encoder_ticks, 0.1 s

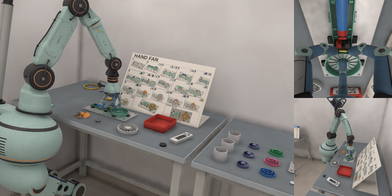R joints 28 14 126 8 29 -3, 314 -182 30, 1 -3 -100, 86 -51 3, 25, tips 0 -21 133, 18 11 133, -17 10 132. Torso joints 168. Base. Camera -1092 -1137 646, 84 44 -30, 49 -87 9
2361,2204,3487,2134,2375,2014,25,0,-21,133,18,11,133,-17,10,132,168,0,0,2048

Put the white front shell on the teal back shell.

2362,2199,3487,2133,2380,2015,25,0,-21,133,18,11,133,-17,10,132,168,0,0,2048
